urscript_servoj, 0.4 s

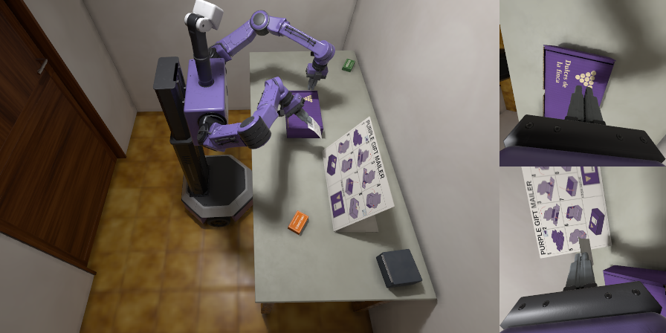R joints 142 34 61 127 -70 -109 44, 488 -159 232, 72 -39 -58, -62 4 -79, 0. L joints 124 19 55 71 -14 -107 -20, 558 125 165, -12 1 -99, 99 -6 -12, 7. Torso joints 618. Base. Camera 202 -993 1193, 2 53 -85, 100 -5 -1
servoj([2.4724, 0.5899, 1.0712, 2.2201, -1.2157, -1.9110, 0.7646]) # right
rq_move(255) # right
servoj([2.1680, 0.3352, 0.9648, 1.2455, -0.2483, -1.8625, -0.3513]) # left
rq_move(237) # left
set_torso([0.618])
set_base([0.000, 0.000, 0.0000])

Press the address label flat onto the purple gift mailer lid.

servoj([2.4711, 0.5895, 1.0709, 2.2188, -1.2168, -1.9104, 0.7636]) # right
servoj([2.1665, 0.3343, 0.9646, 1.2428, -0.2477, -1.8634, -0.3520]) # left
rq_move(232) # left
set_base([0.000, 0.000, 0.0002])
